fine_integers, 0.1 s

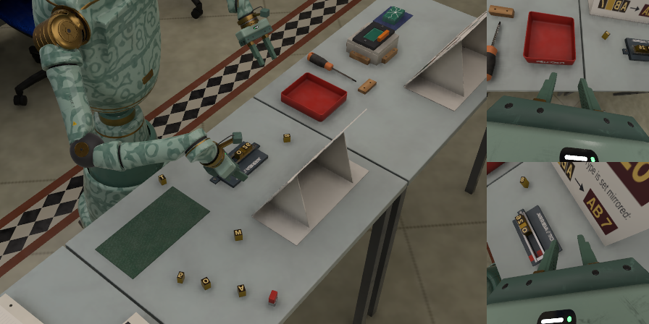R 564 -204 98, 32 50 -81, 84 -54 0, 37. L 431 285 111, 64 -30 -70, -42 -91 0, 42. Base. Camera 1149 -1353 1474, -31 62 -72, 90 43 -1
56408,-20367,9789,-24003,-13031,-7859,3700,43056,28487,11128,26869,-5941,11231,4200,0,0,0

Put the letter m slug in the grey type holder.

59242,-26348,9665,-25532,-11394,-7894,4100,43049,28477,11131,26871,-5940,11232,4201,-5,-3,-1
